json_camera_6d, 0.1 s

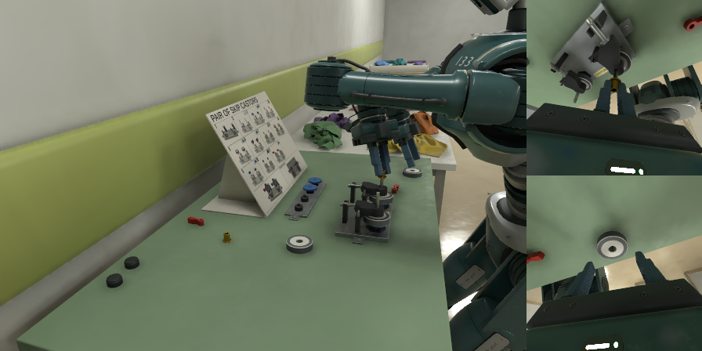R 478 -50 1237, 38 92 12, 50 -31 81, 73. L 300 -13 976, 18 98 -4, 94 -16 30, 13. Base. Camera 1290, -4 -94 -34
{"right": {"position": [0.478, -0.050, 1.237], "rotation": [-0.777, 0.243, 0.580, 0.504, -0.310, 0.806], "gripper": 0.073}, "left": {"position": [0.300, -0.013, 0.976], "rotation": [-0.288, 0.092, 0.953, 0.941, -0.159, 0.300], "gripper": 0.013}, "base": [0.000, 0.000, 0.000]}

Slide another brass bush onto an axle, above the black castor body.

{"right": {"position": [0.478, -0.050, 1.237], "rotation": [-0.777, 0.244, 0.580, 0.504, -0.310, 0.806], "gripper": 0.073}, "left": {"position": [0.300, 0.007, 0.983], "rotation": [-0.288, 0.091, 0.953, 0.941, -0.159, 0.300], "gripper": 0.000}, "base": [0.000, 0.000, 0.000]}
